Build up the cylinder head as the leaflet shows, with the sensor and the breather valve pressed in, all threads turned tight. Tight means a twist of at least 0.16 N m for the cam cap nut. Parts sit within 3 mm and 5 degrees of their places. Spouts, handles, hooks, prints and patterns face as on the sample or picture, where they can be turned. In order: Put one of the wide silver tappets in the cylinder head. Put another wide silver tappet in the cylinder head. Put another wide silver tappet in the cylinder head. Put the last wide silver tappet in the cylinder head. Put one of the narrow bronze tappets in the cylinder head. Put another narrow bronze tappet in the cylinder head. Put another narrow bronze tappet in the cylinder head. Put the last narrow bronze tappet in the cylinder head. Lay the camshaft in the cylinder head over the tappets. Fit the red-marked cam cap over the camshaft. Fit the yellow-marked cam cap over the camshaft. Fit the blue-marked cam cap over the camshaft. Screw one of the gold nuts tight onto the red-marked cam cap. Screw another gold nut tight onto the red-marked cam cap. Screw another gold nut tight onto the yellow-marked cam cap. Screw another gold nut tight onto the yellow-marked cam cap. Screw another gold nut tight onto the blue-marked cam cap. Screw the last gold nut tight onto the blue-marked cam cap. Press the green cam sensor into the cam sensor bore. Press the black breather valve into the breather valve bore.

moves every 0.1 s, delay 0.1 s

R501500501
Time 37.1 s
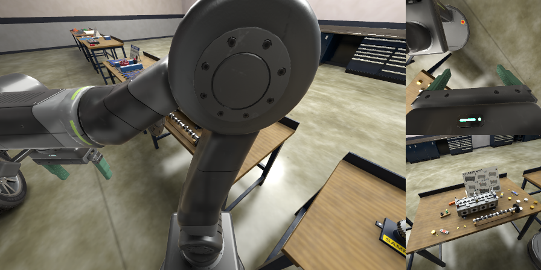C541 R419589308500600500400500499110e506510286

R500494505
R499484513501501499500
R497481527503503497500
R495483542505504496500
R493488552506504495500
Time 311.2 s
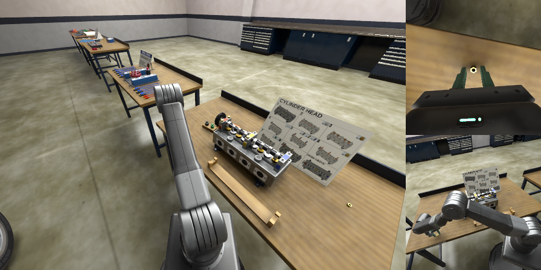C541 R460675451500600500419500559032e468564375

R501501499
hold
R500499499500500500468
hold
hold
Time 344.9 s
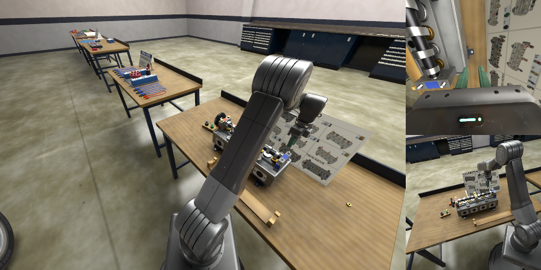C541 R617635378499600500570501571033e547534334

R541515470500461499500
R539515469500461499500
R538515468500461499500
R537515466500461499500
R536516464500462500500
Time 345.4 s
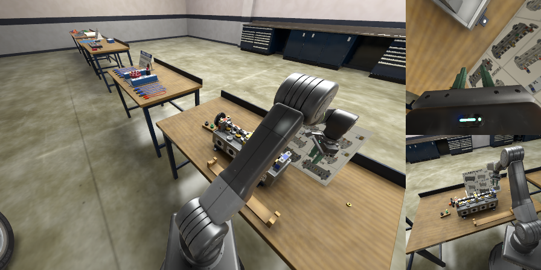C541 R639644360500600500504500600033e562543329

R536515463500463500500
R535515462500464499500
R534516461500466499500
R533518461500468499500
R532520462500470500500
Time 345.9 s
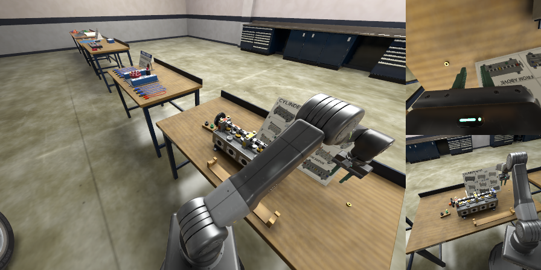C541 R659653339500600500441500581033e577554321

R531523464500474500500
R528526468500478499500
R519525478500483499500
R510521487500489499500
R504512495500495499500
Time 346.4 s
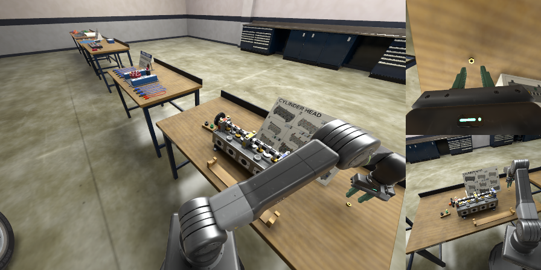C541 R671667325499600500415499553033e588567315

hold
hold
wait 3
R499499501
hold
hold
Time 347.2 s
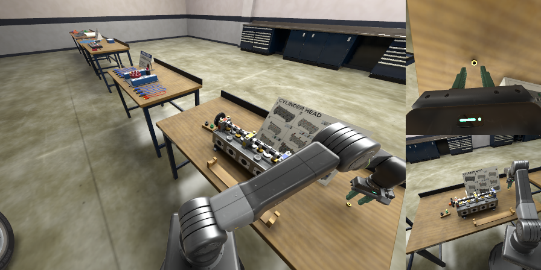C541 R672668325500600500415500553033e588568315

hold
R495508497
R492517495500501500500
R494518496
R498515498
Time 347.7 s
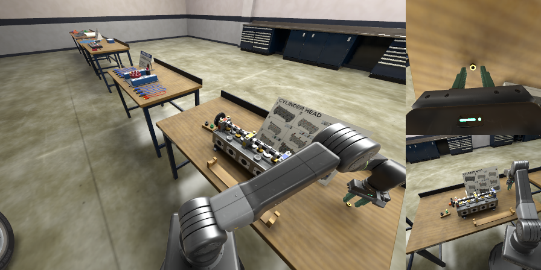C541 R670674324500600500415500553033e589569315

R499508499
hold
R499499500
R499500500500500500467
hold
R499499500
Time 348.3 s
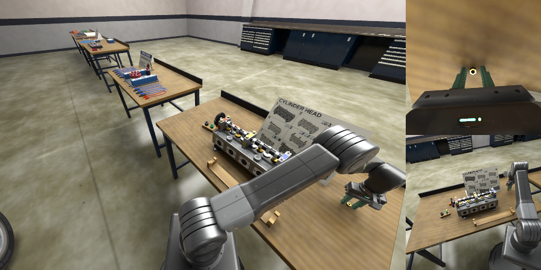C541 R670676323500600500415500553031e590570315

hold
hold
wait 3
R495487501500495500500
R489474503500489500500
R478465508500480500500
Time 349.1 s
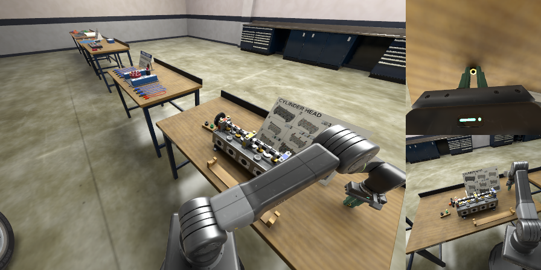C541 R668672324500600500413500549013e587566315

R467464512500472500500
R462466515500467500500
R460469515500464500500
R461473514499462500500
R462475513499462500500
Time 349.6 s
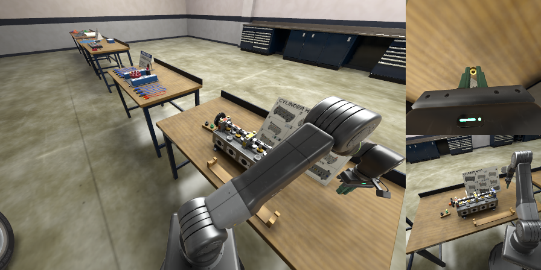C541 R650654331501600500400501492013e570545317

R463477513500462501500
R464478513500462501500
R465478513500462500500
R465478513500462500500
R465478513500462501500
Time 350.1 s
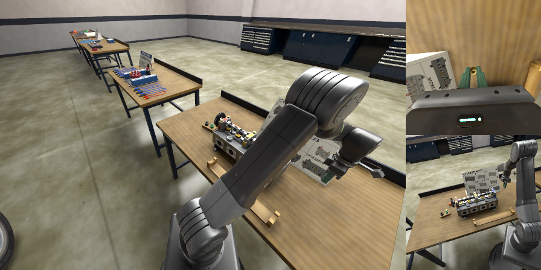C541 R631642339501600500432500427013e554531318

R464478513500462501500
R463478513500462500500
R462477514500462500500
R459476515500463501500
R456477516500463501500
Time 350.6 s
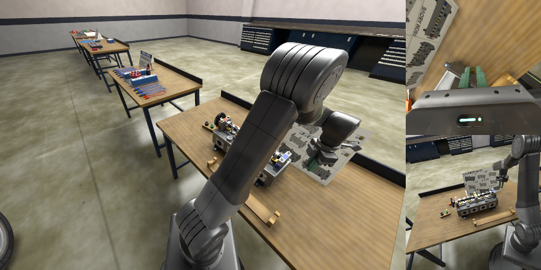C541 R611630347501600499498500400013e536521315

R455480517500466500500
R456486516500471500500
R467499511500480501500
R481511506501488501500
R492510503
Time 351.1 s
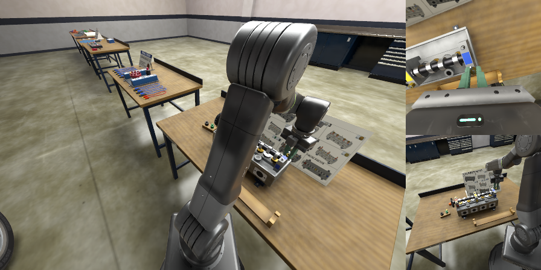C541 R590624355500600499548499413013e524516313

R497503500500499500500
hold
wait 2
R500500500
R500501499
R499502499
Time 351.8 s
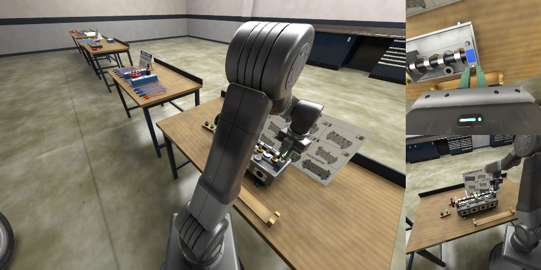C541 R589626355500600500551500414013e524516313

R499503499
R499504500
R499505500
R500505499
R500504499
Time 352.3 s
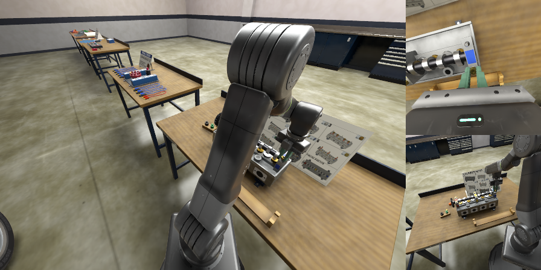C541 R589629355500600500551500414013e525517314

hold
hold
R500501500500511499500
R500501500500525499500
R500501500500539500500
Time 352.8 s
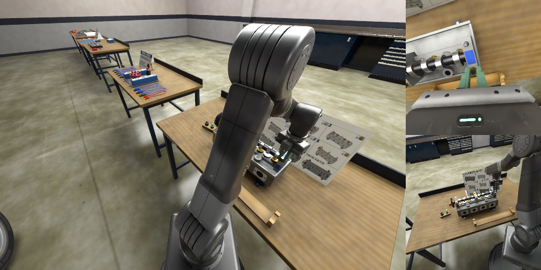C541 R589629355500600500540500408013e525517314

R500501499500549500500
R500501499500554499500
R500501499500555500500
R500501499500555500500
R500501499499556500500
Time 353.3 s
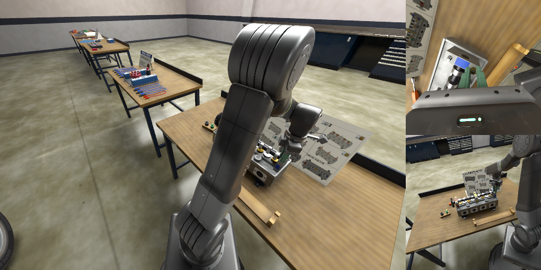C541 R589629355500600500449500414013e525517314

R500501499499556500500
R500501498500555500500
R500501498500555500500
R500501498499556500500
R499500498499556500500
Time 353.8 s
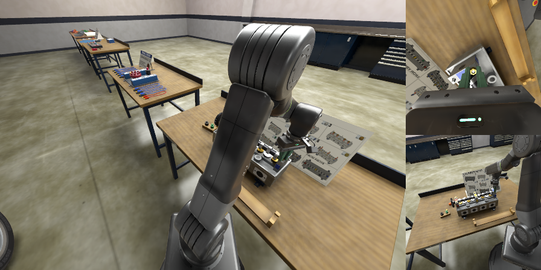C541 R589629355500600500400500501013e526517314

R499500498500555500500
R499500498500555500500
R499500498500555501500
R499500499500555501500
R499500499500555501500
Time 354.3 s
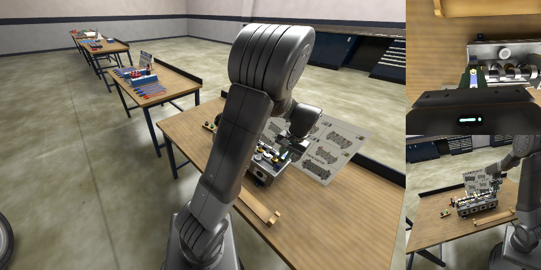C541 R589629355500600500450500587013e525517314

R499500499500555500500
R499500499500555500500
R499500499500555501500
R499500499500555500500
R499500499500555500500
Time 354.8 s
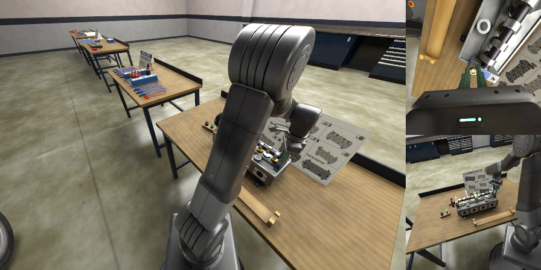C541 R589629355500600500551500586013e525517314

R499500500500554500500
R499500500500554500500
R499500500500555500500
R499500500500555500500
R499500500500553500500
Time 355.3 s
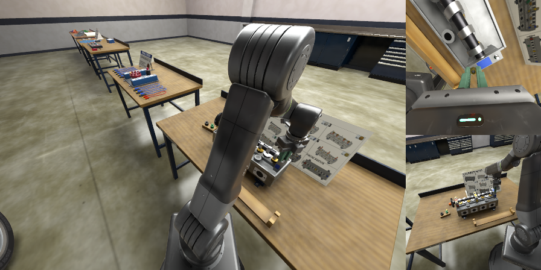C541 R589629355500600500600500499013e525517314

R499500500500543500500
R500500500500530500500
R500500500500516500500
hold
hold
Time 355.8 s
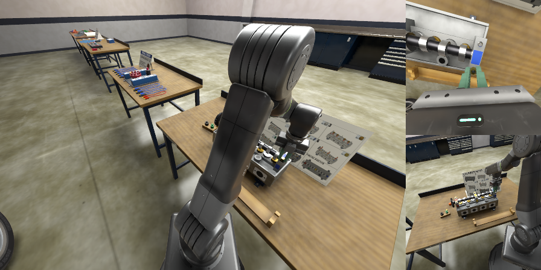C541 R589630355500600500582500443013e526517315

R500500500500500500510
R500500500500500500508
hold
hold
hold
hold
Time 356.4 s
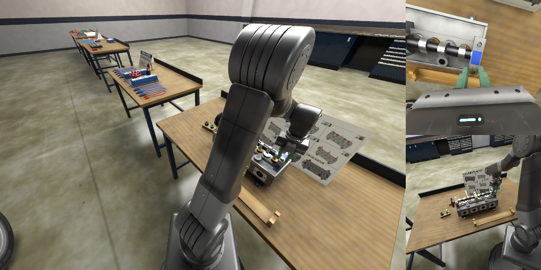C541 R589630355500600500582500443021e526517315

R499499499500498500500
R498499500500492500500
R498499501500484500500
R499499501500476499500
R499499500501469499500
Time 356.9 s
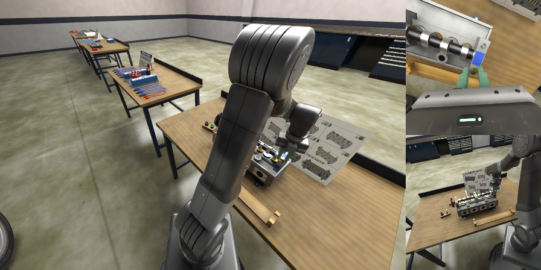C541 R589630355500600500593500463021e525517315

R499499499500459500500
R499499499500450500500
R499499500500446500500
R499499499500446500500
R499500499500445500500
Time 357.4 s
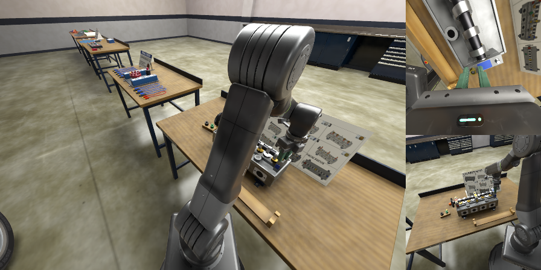C541 R589629355500600500585500552021e525517314

R499500500500445500500
R498499500500446500500
R498499500500446500500
R499499499500445500500
R499499499500445500500
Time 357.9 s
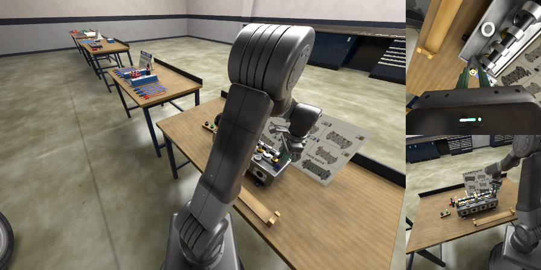C541 R589629355500600500497500600021e525517314

R499500499500445500500
R499500500500446500500
R499499500500446500500
R499499500500445500500
R499499499500445499500
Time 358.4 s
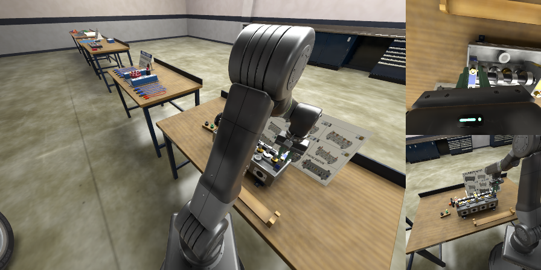C541 R589629355499600500412500548021e526517315

R499499499500446499500
R499499499500446500500
R499500500500445500500
R499500500500445500500
R499499499500445500500
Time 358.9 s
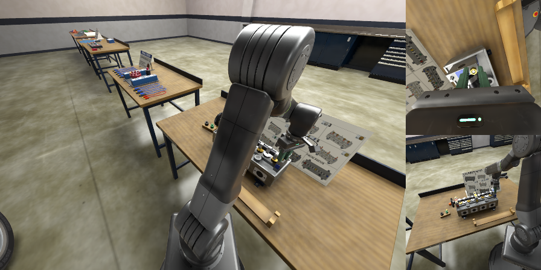C541 R589630355500600500415500448021e525517315

R499499499500446500500
R499499500500447500500
R499499500500455500500
R499499500500465500500
R499500499501480500500
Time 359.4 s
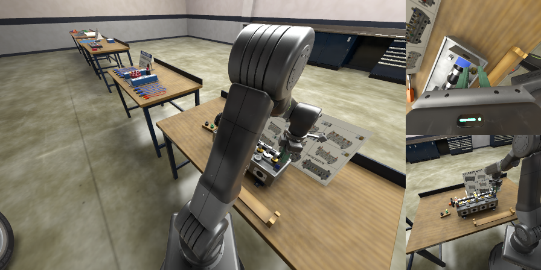C541 R589629355500600499487499401021e525517315

hold
hold
R499499500500501500479
hold
hold
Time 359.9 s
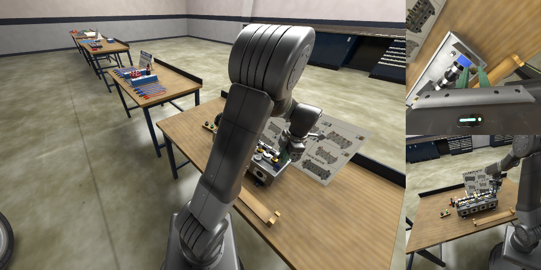C541 R589630355500600500492500400013e526517315

R499499500500500499500
R499499500500503499500
R499499500500518500500
R499499500500534500500
R499499500500545500500
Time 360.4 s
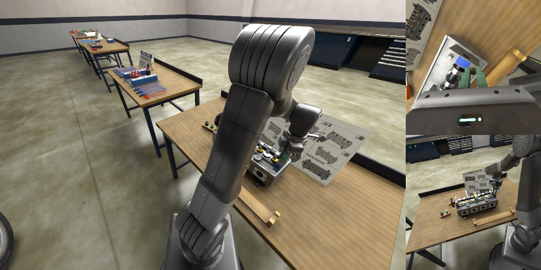C541 R589630355500600500466500406013e525517315

R499499500500552500500
R499499500500554500500
R499499501500554500500
R499499501500555500500
R499499501500555500500
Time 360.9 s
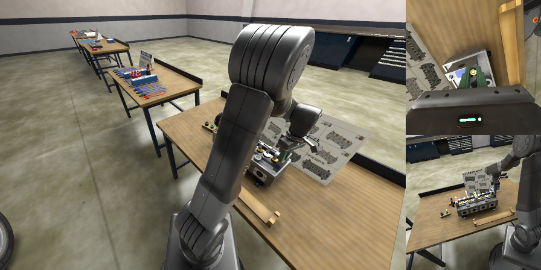C541 R589630355500600500402500480013e526517315

R499499501500555500500
R499499501500554500500
R499499501500554500500
R499499501500555500500
R499499501500555500500
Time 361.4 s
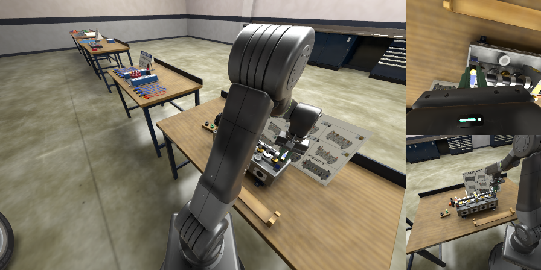C541 R589630355500600500434500575013e525517315

R499499501500554500500
R499499501500554500500
R499499501500555500500
R499499500500555500500
R500499500500555500500
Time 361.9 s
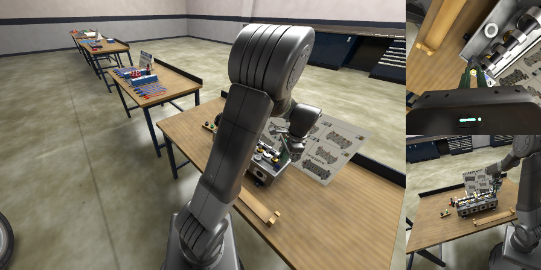C541 R589630355500600500531500595013e525517315

R499499500500555500500
R499499500500554500500
R499499500500554500500
R499499500500555500500
R499499500500555500500
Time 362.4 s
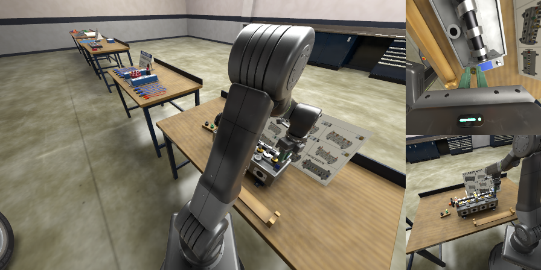C541 R589630355500600500598500521013e525517315

R499499500500554500500
R499499500500549500500
R499499500500541500500
R499499500500524500500
R499499500500508500500
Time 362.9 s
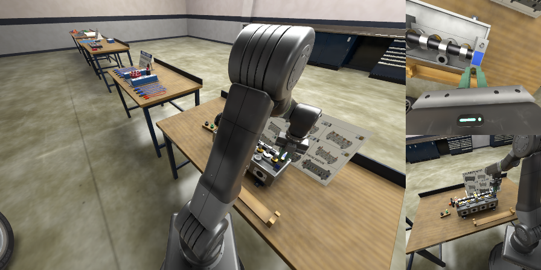C541 R589630355500600500583500444013e525517315

hold
hold
R499499500500500500510
R499499500500500500508
hold
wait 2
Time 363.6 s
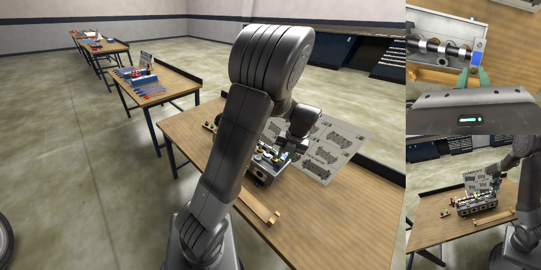C541 R589630355500600500582500443021e526517315

hold
R499500499500496500500
R499500499500488500500
R499499500500480500500
R499499500500473500500
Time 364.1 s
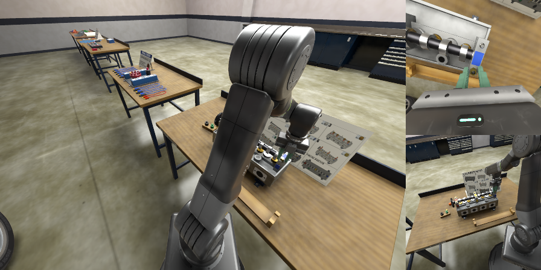C541 R589630355500600500591500458021e526517315

R499499500500464500500
R499499499501454500500
R499499499501448500500
R499500499500446499500
R499500500500445499500
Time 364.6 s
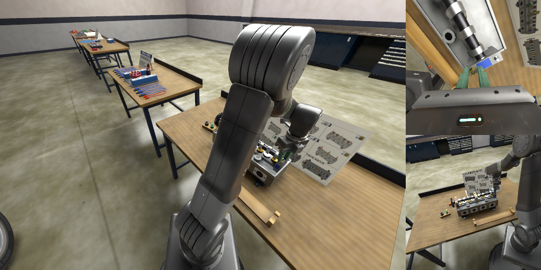C541 R589630355500600500590500543021e526517315

R498499500500445500500
R498499499500445500500
R499499499500445500500
R499499499500446500500
R499500500500446500500
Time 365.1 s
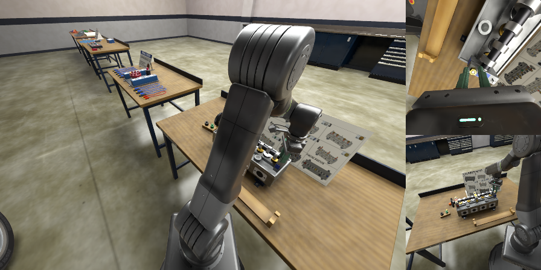C541 R589630355500600500508500600021e525517314

R499500500500445500500
R499499500500445500500
R499499499500446500500
R499499499500446499500
R499499500500445499500
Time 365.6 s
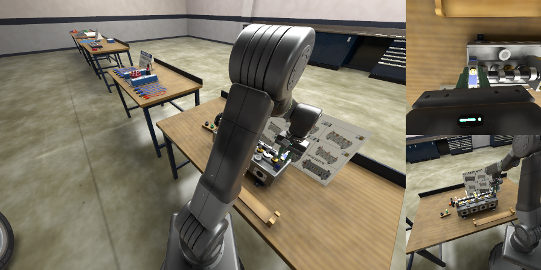C541 R589630355500600500418500557021e526517315

R499499500500445500500
R499500499500446500500
R499500499500446500500
R499499500500445500500
R499499500500445500500
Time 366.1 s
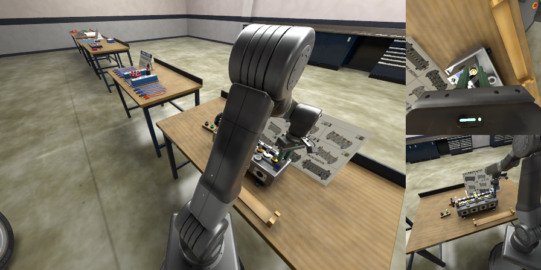C541 R589630355500600500410499457021e526517315

R499499499500445500500
R499499499500446500500
R499499500501451499500
R499500500501459499500
R498500499500473500500
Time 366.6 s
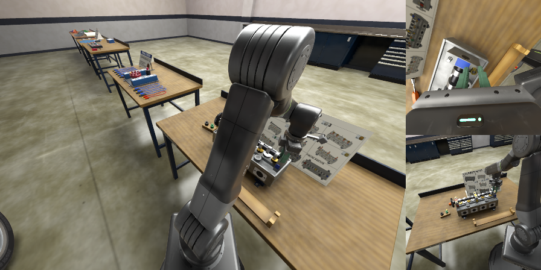C541 R589630355500600500482500402021e525517315

R498499499500488500500
R499499500
hold
R499500500500501500479
hold
R499499499
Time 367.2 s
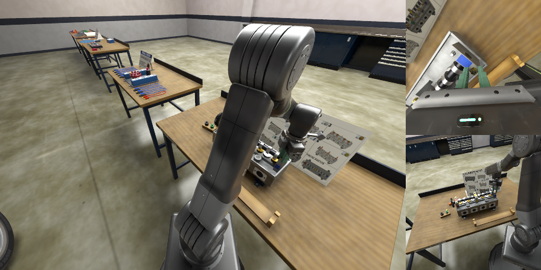C541 R589630355500600500492500400021e525517315

hold
hold
hold
R499499500500509500500
R499499500500526500500
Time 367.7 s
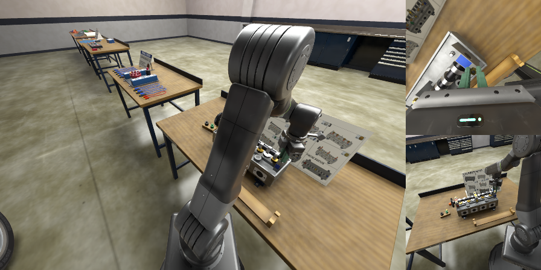C541 R589630355500600500490500401013e525517315

R499499500500541500500
R499499500500549500500
R499499500500553500500
R499500500500554500500
R499500500500555500500
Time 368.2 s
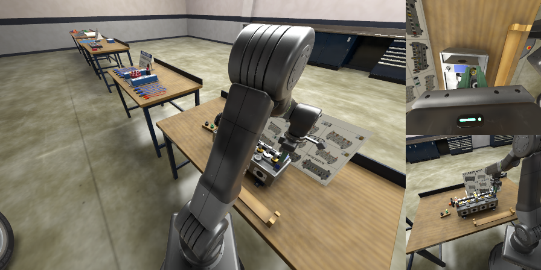C541 R589630355500600500419500442013e526517315

R499500500500555500500
R499500501500554500500
R499500501500554500500
R499500501500555500500
R499500501500555500500
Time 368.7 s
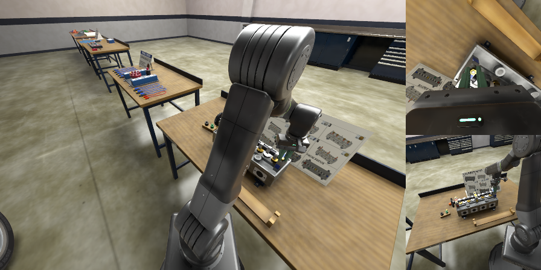C541 R589630355500600500409500541013e526517315

R499500501500555500500
R499500500500554500500
R499500500500554500500
R499500500500555500500
R499500500500555500500
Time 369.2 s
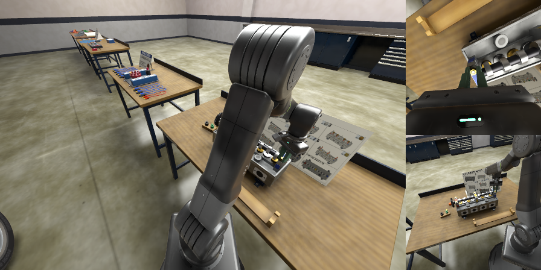C541 R589630355500600500490500599013e526517315

R499500500500554500500
R499500500500554500500
R499500500500555500500
R499500500500555500500
R499500500500555500500
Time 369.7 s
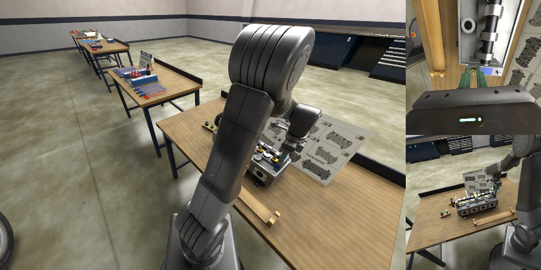C541 R589630355500600500581500559013e526517315

R499500500500555500500
R499500500500554500500
R499500500500551500500
R499500500500546500500
R499500500500534500500
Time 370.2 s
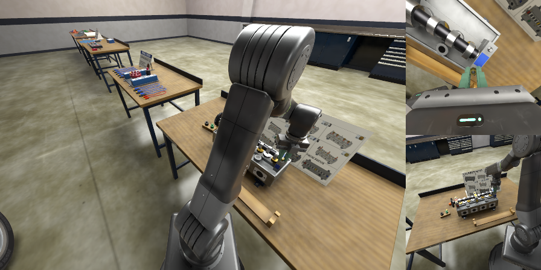C541 R589630355500600500593500463013e526517315

R499500500500516500500
hold
hold
R499500500500499500510
R499500500500500500508
R499500500500500500500
